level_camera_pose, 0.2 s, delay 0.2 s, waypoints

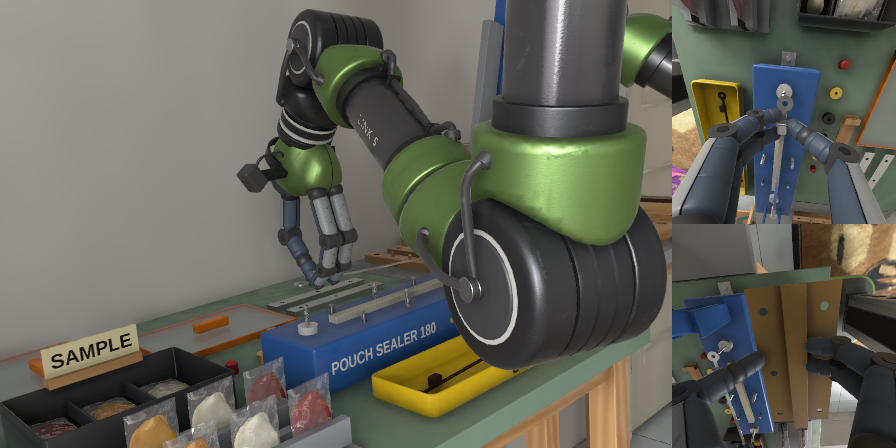R 228 157 825, 0 100 0, 66 0 -75, 38, tips 0 -28 129, 12 28 130, -12 28 130. L -35 176 740, 4 100 -3, -66 5 75, 3, tips 0 10 145, 12 -11 146, -12 -10 147. Base. Camera 292, -1 17 99, 100 9 0
R557539456500600500566500425038t500500500i500500500m500500500 L491544435504600497434505575003t500500500i500500500m500500500 B500500500

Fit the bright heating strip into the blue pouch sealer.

R557539456500600500566500425024t500511495i500494499m500492498 L492544434505600497434505575000t500493498i500504499m500506498
